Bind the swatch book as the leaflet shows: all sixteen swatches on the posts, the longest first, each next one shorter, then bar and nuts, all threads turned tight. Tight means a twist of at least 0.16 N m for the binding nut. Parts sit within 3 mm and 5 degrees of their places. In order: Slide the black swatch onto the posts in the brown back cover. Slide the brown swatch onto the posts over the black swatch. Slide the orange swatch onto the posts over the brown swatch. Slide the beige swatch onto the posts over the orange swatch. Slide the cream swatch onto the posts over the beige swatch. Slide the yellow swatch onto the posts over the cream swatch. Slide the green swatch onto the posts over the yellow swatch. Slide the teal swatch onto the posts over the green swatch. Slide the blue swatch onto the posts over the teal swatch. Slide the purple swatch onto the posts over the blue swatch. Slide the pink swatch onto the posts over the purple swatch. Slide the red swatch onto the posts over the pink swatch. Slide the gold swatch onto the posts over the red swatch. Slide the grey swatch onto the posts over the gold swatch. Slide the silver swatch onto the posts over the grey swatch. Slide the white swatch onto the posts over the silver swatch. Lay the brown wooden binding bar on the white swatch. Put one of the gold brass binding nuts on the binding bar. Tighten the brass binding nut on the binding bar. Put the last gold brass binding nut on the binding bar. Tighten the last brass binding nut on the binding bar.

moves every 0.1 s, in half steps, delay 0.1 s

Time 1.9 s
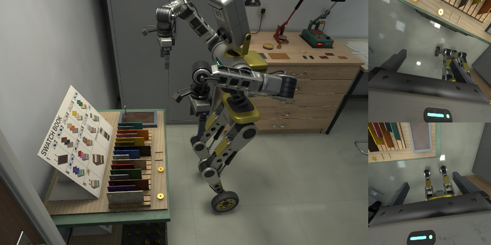C540 R483642530500600500478500597110e504599598 L518654433500600500478500597110e589612438

hold
B499500503
B497500511
B494500523
L503500499 B491500535
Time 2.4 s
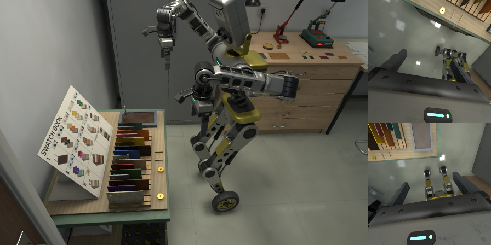C540 R484642528500600500476500597110e504599597 L522654432500600500475500597110e591612438

B488499545
R501500498 L503500499 B486499554
R501500498 B484499562
L503500500 B482499568
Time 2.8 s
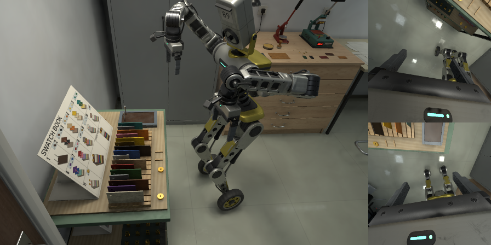C540 R495642516500600500462500592110e504599588 L546654426500600500462500592110e611612442

B480499573
B479499577
B479499579
B480498578
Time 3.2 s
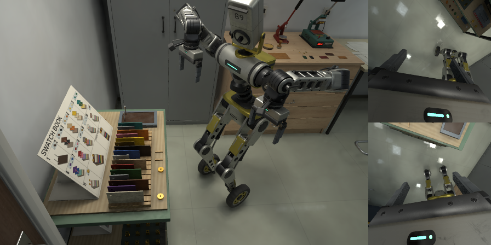C540 R515642500500600500442500582110e508599573 L584654425500600500442500582110e644613454

R500500500 B480498576
B481498573
B482499568
B484499561
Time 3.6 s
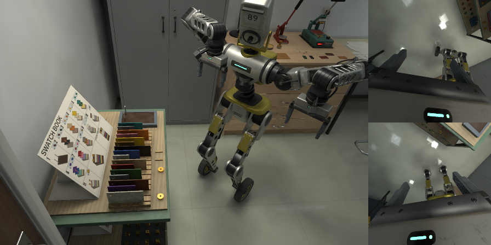C540 R537642490500600500425500566110e514599559 L622654432499600500425500566110e674613474

B486500553
R498500501 B489500544
R498500501 B492500534
L497500499 B494499522
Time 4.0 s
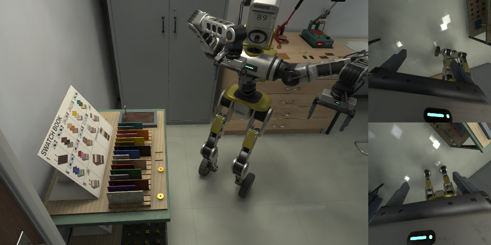C540 R554642486500600500416500554110e521599550 L646654441499600500416500554110e692613493

B497500511
R496500501 L496500499 B504500506
B515500513
B529501525
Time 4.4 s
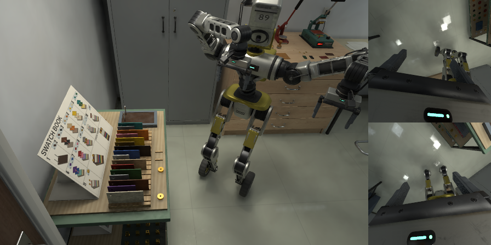C540 R557641485500600500414500551110e522599547 L651653443500600500414500551110e696612498

R501502496 L501500496 B541502536
B551502545
L502502498 B558502551
B562503554
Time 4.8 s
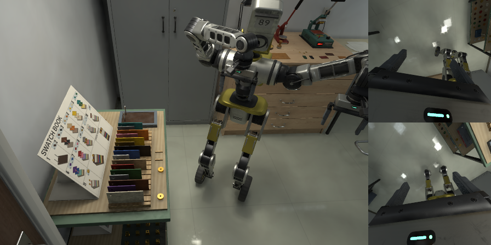C540 R559641463500600500409500541110e518599525 L657653432500600500409500541110e695612493

B562503555
B558503552
B551502546
B542502538
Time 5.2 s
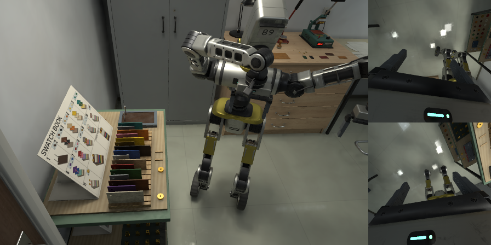C540 R565642433500600500403500526110e515599488 L667654419500600500403500526110e696613485

B531501528
B518501517
R498498504 L498498502 B506500504
B500500492
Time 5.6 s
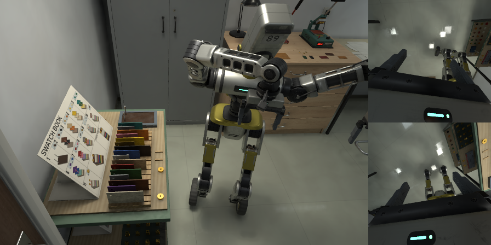C540 R570642420500600500402500519110e516599467 L673654413500600500402500518110e696612481

B499500481
B500500471
B500500461
R498500500 L498500500 B500500452
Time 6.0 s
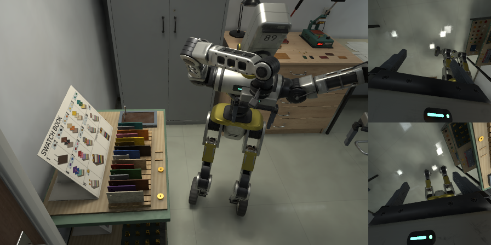C540 R563642422500600500403500525110e513599471 L665654408500600500403500525110e694612475

B501500444
R498500500 L498500498 B501500437
L498500498 B500500431
B500500426
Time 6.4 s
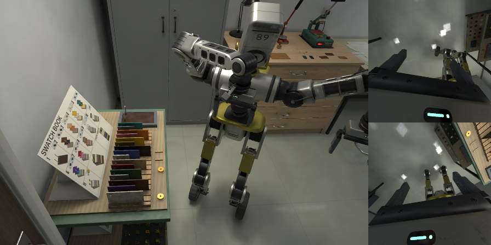C540 R546642427500600500409500542110e506599483 L644654395500600500409500542110e685612457

B500500422
B500500420
B500500420
L500500500 B500500422
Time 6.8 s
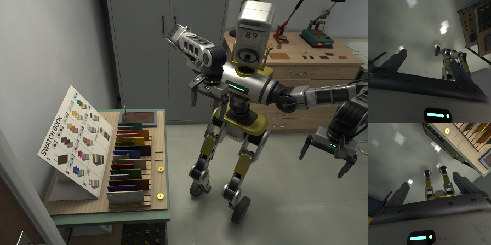C540 R525642439500600500421500562110e499599502 L613654385500600500421500562110e667612436

B500500424
B500500427
B500500432
B500500439
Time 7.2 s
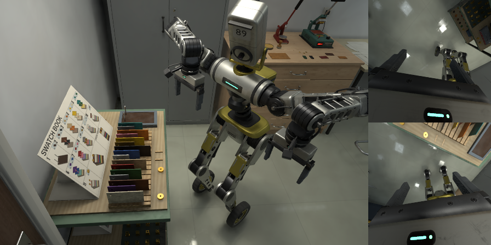C540 R508641454500600500437500578110e497599522 L581654382500600500437500578110e645612419

B500500447
B500500456
L503500500 B500500466
B500500476
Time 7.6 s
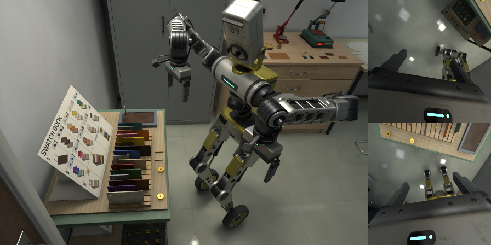C540 R499641466500600500450500587110e499599536 L560654384500600500450500587110e628612410

R501500499 B500500486
L501500499
R501500499
hold
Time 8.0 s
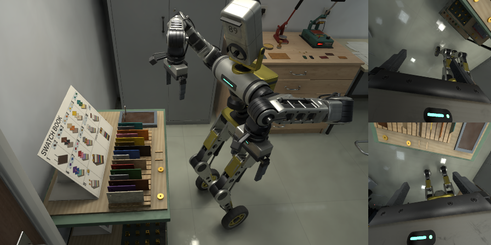C540 R497641469500600500453500588110e500599540 L556653385500600500453500588110e623612408

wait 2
E494503
E474512
E444526
E420537
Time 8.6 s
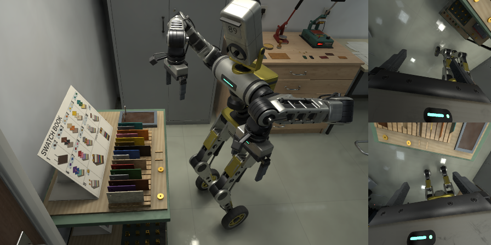C540 R497641469500600500453500588110e500599540 L556653384500600500453500588110e623612408

E413540
E430533
hold
hold
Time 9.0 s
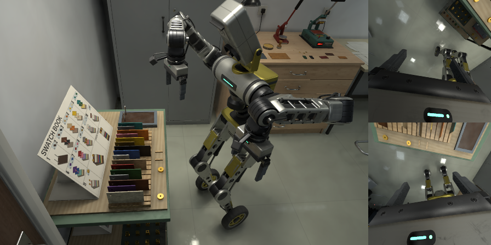C540 R497641469500600500453500588110e500599540 L556653384500600500453500588110e623612408

hold
hold
hold
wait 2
R487510515500508500500
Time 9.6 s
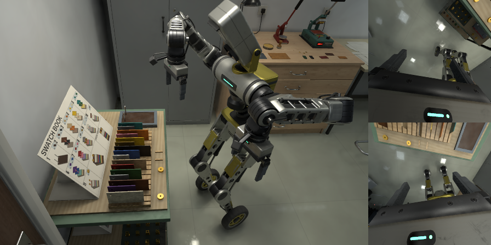C540 R497641469500600500453500588110e500599540 L556653384500600500453500588110e623612408

R470520532500516500500
R457528547500522500500
R447534556500528500500
R441540564500534500500e475508563
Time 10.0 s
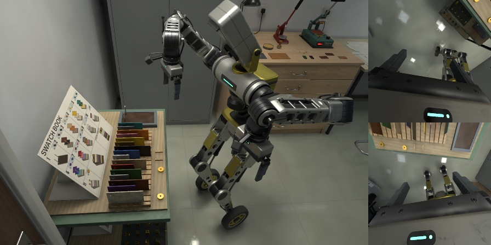C540 R492645475500600500462500593110e496600546 L556653385500600500453500588110e623612408

R434544571500536500500e477510568
R430544576500538500500e479516569
R428546577500538500500e480520567
R428546575500538500500e484522562
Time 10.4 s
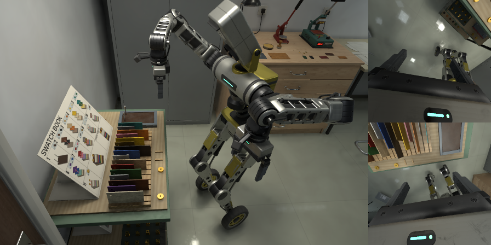C540 R478654490500600500488500599110e491603561 L556654384500600500453500588110e623612408

R434544573500538500500e485522556
R439542568502534501500e488522549
R444538559502530501500e490520541
R454530550500524500500
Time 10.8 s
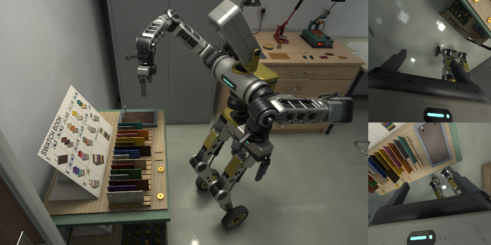C540 R463664506500600500516500599110e487608574 L556653385500600500453500588110e623612408

R465522537500520500500
R480512521
R494504506
hold
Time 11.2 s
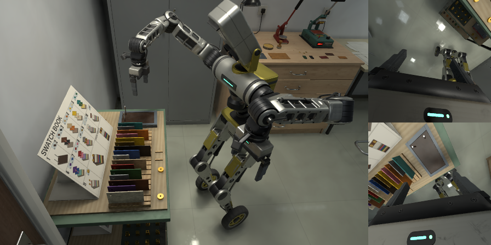C540 R455669514500600500530500595110e486611579 L556653385500600500453500588110e623612408

hold
hold
L503504497
L507512492499502502500
L511520485499504504500
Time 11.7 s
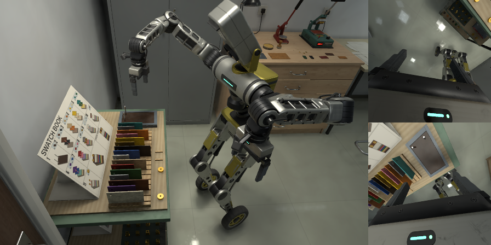C540 R455669514500600500530500595110e486611579 L556654384500600500453500588110e623612408

L513528479496506505500
L513536479496510507500
L511546479497512508500
L505554479497514509500
